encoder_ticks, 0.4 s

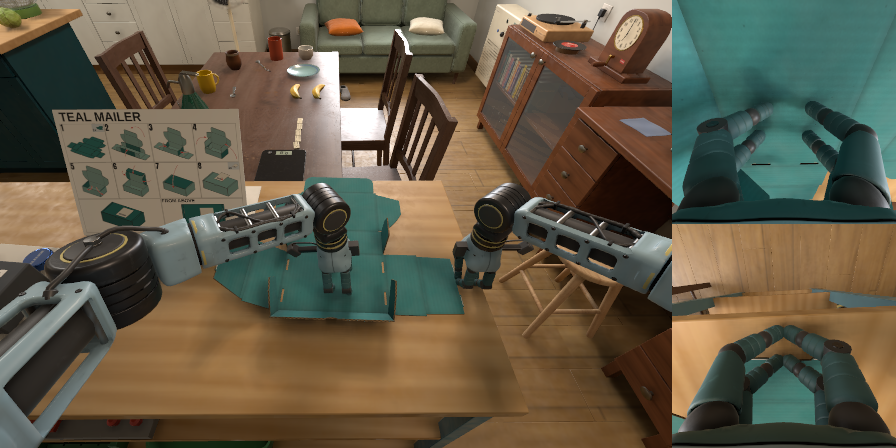R joints 69 51 -87 86 75 -77 -141, 507 -292 15, 1 -5 -100, -100 3 -1, 0, tips 19 -7 130, 19 6 130, -19 5 130, -19 -7 130. L joints 70 12 -88 71 75 -75 -123, 505 -9 18, 2 -13 -99, 100 -3 3, 32, tips 19 29 130, 19 -19 128, -19 -30 130, -19 29 131. Torso joints 735. Base. Head 0 47. Camera 130 -1 596, 68 0 -73, 0 -100 0
2834,2627,1057,3024,2901,1170,439,0,19,-7,130,19,6,130,-19,5,130,-19,-7,130,2842,2183,1047,2853,2898,1199,653,32,19,29,130,19,-19,128,-19,-30,130,-19,29,131,735,0,0,2048,2049,2582

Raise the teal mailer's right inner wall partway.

2858,2625,1067,3051,2910,1131,461,0,19,-5,129,19,4,129,-19,3,130,-19,-6,130,2830,2183,1049,2839,2908,1209,637,45,19,31,131,19,-31,131,-19,-30,130,-19,30,131,734,0,0,2048,2049,2582
